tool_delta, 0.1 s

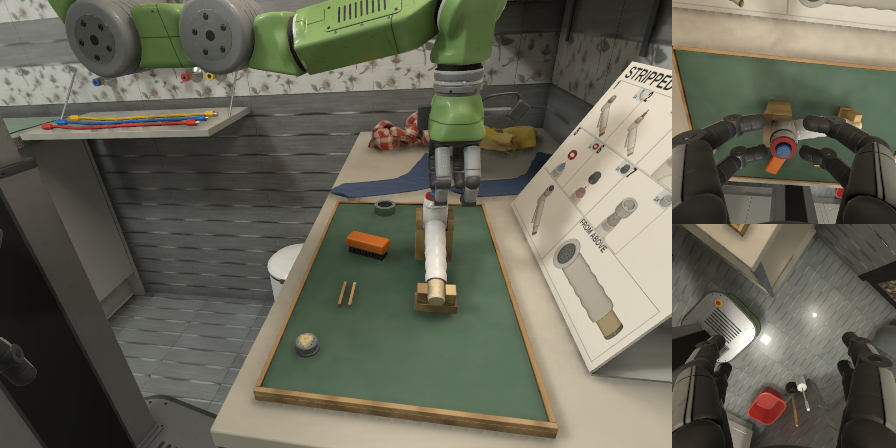R -248 223 136, 13 99 1, 45 -5 -89, 126, tips 18 -74 147, 18 74 147, -18 74 147, -18 -74 147. L 149 243 513, 0 100 0, -13 0 -99, 36, tips 18 26 131, 18 -26 131, -18 -25 130, -18 25 131. Base. Camera 360, -3 47 88, 100 7 0

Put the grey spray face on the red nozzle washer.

R500500500500500500500 L500500490500500500501t500500500i500500500m500500500r500500500 B500500500
